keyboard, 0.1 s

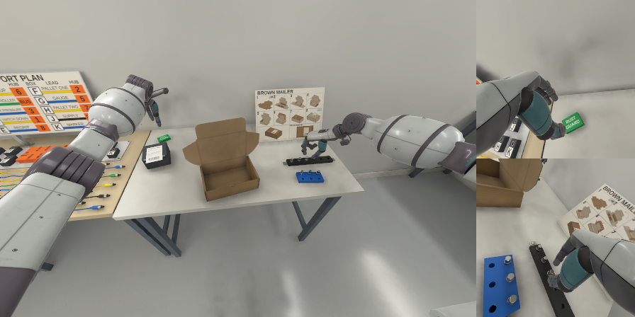R 373 568 600, 0 100 -1, -73 0 68, 12, tips 21 35 153, 23 81 155, 9 54 93. L -465 487 796, 1 100 0, 58 0 -81, 61, tips 21 -17 153, 30 -99 154, 6 -99 154. Base. Head -7 45. Camera 1482, 0 71 71, 100 0 0

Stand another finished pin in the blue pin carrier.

R> f7 w1
